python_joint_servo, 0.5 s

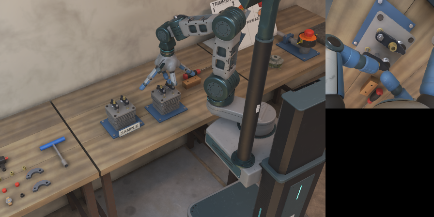R joints -34 7 -9 129 0 59 33, 430 209 968, 0 0 -100, 99 -10 0, 11, tips 0 -15 127, 124 0 139, 0 15 128, -124 0 138. Torso joints 568. Base. Camera -764 876 2018, 66 -35 -66, -49 -87 -2
arm.servo_j([-0.591, 0.123, -0.154, 2.258, 0.003, 1.038, 0.570])
arm.gripper.move(0.011)
arm.move_thumb(0.000, -0.015, 0.127)
arm.move_index(0.124, 0.000, 0.139)
arm.move_middle(0.000, 0.015, 0.128)
arm.move_ring(-0.124, 0.000, 0.138)
torso.move(0.568)
base.move(0.000, 0.000, 0.000)

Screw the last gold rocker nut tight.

arm.servo_j([-0.450, -0.172, -0.123, 2.221, 0.008, 1.045, -0.365])
arm.move_thumb(0.000, -0.016, 0.128)
arm.move_index(0.123, 0.000, 0.139)
